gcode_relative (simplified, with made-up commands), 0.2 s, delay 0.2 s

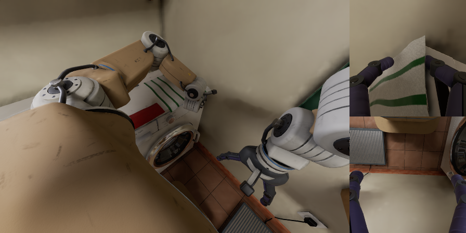R 283 14 46, 0 0 -100, 0 100 0, 126, tips 0 -74 146, 0 74 147. L 558 407 12, 84 44 -31, 0 -58 -82, 41, tips 0 29 146, 0 -28 147. Camera 78 64 427, 39 51 -76, 79 -61 0

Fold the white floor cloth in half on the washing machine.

T2 G91 G1 X-0.8 Y7.1 Z5.2 A-6.9 B0.7 C0.9 S41.4
